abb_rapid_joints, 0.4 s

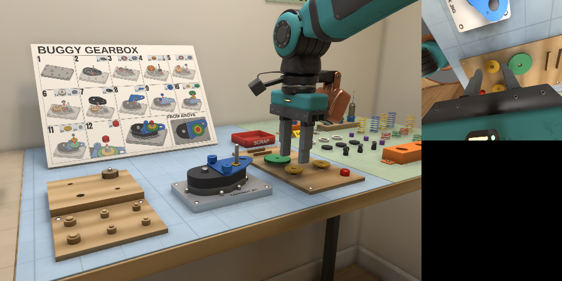R joints 25 -18 128 0 70 87, 418 -162 852, 0 1 -100, 93 -37 -1, 44. Camera 132 411 1044, 64 -73 -26, -75 -66 0
MoveAbsJ [24.6,-17.9,127.7,0.3,70.4,87.2], vmax, fine, tool0;
g_MoveTo 43.7;

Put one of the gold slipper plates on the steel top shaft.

MoveAbsJ [24.8,-17.7,128.4,-0.1,69.4,86.5], vmax, fine, tool0;
